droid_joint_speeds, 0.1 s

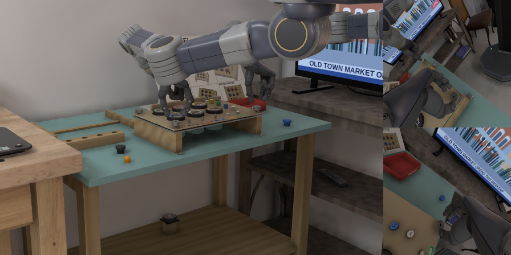R joints 9 82 -91 56 58 -112 134, 577 -160 122, 0 0 -100, -2 -100 0, 30, tips 15 25 124, 24 70 125, 6 70 125, -10 40 66, -21 39 59. L joints 24 77 -70 38 103 -96 -96, 577 161 121, 0 0 -100, 35 94 0, 31, tips 15 -24 124, 24 -70 125, 6 -70 125, -10 -40 66, -21 -39 60. Torso joints 573. Base. Camera -641 1024 500, 77 -58 -27, -60 -80 1

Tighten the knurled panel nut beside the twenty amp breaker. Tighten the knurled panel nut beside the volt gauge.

[0.03, -0.08, -0.15, 0.05, -0.01, 0.18, -0.01, 0.66, 0.000, 0.000, 0.000, 0.000, 0.000, 0.000, 0.000, 0.000, 0.000, 0.000, 0.000, 0.000, 0.000, 0.000, 0.000, 0.08, -0.14, -0.06, 0.14, -0.07, 0.21, 0.09, 0.65, 0.000, 0.000, 0.000, 0.000, 0.000, 0.000, 0.000, 0.000, 0.000, 0.000, 0.000, 0.000, 0.000, 0.000, 0.000, 0.000, 0.000, 0.000, 0.00]
